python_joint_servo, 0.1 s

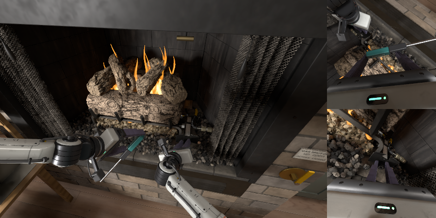R joints 24 -7 -49 63 -50 -67 -127, 612 -52 579, 84 -31 -44, -8 -88 46, 25. L joints 86 59 -122 117 8 -27 -35, 525 172 674, 66 -41 -63, -25 67 -70, 105. Torso joints 190. Base. Head 6 40. Camera 155 8 1168, 76 7 -64, 10 -100 0
right.servo_j([0.420, -0.129, -0.852, 1.100, -0.880, -1.163, -2.211])
right.gripper.move(0.025)
left.servo_j([1.502, 1.032, -2.124, 2.036, 0.146, -0.479, -0.619])
left.gripper.move(0.105)
torso.move(0.190)
base.move(0.000, 0.000, 0.000)
head.move(0.097, 0.699)

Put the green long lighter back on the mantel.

right.gripper.move(0.000)
left.gripper.move(0.103)
